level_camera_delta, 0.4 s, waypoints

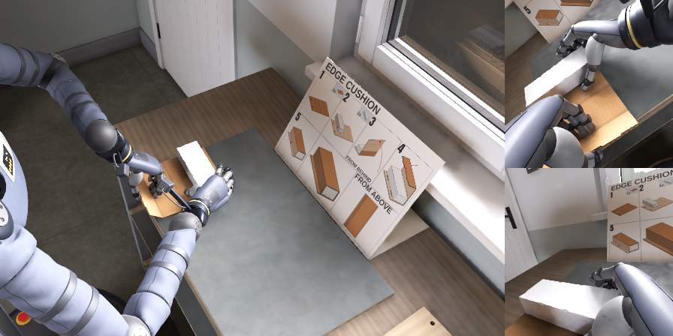R -123 1050 899, -27 60 76, 82 -27 51, 92, tips 16 -4 124, 21 103 125, 4 103 125, -12 104 122, -28 103 103. L -266 1055 856, -13 98 -16, -88 -19 -44, 26, tips 15 -27 124, 21 -67 125, 4 -67 125, -12 -69 122, -28 -71 109. Camera 1091, 0 74 67, 100 0 0

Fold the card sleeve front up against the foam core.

R500503501500500500501t498500500i500500500m500500500r500500500l500499500 L501502501500500500499t500497499i500500500m500495502r500499500l500500500
